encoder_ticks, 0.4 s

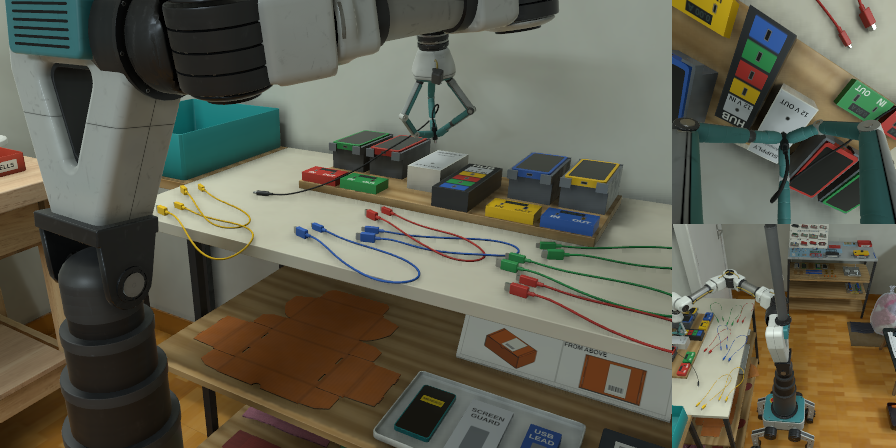R joints 106 35 -100 92 89 -79 -32, 717 -156 107, 18 0 -98, 0 100 0, 7, tips 0 -10 167, 8 5 167, -8 5 166. Torso joints 273. Base. Camera -412 -649 403, 78 51 -36, 55 -84 0
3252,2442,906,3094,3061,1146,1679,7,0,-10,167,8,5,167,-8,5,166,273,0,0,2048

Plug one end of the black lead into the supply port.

3246,2437,909,3076,3075,1142,1664,0,0,-5,164,4,2,165,-4,3,164,273,0,0,2048
